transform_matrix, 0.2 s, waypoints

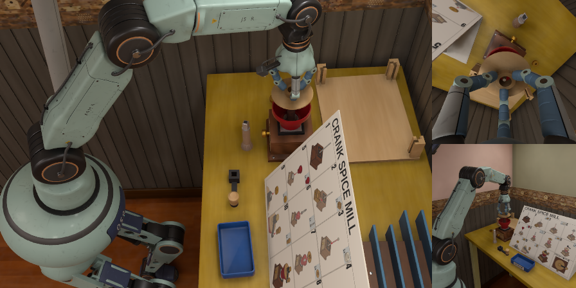R 493 230 1014, -1 0 -100, -11 99 0, 30, tips 0 -21 146, 21 13 146, -20 12 146. Base. Camera 484 -588 1925, -14 57 -81, 99 12 -8
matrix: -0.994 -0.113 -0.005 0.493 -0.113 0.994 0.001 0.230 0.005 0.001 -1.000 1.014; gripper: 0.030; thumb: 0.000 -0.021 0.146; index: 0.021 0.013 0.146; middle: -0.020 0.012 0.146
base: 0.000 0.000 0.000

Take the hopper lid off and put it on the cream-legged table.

matrix: -0.994 -0.112 -0.006 0.492 -0.112 0.994 0.000 0.231 0.006 0.001 -1.000 1.041; gripper: 0.015; thumb: 0.000 -0.009 0.140; index: 0.005 0.003 0.139; middle: -0.005 0.003 0.138
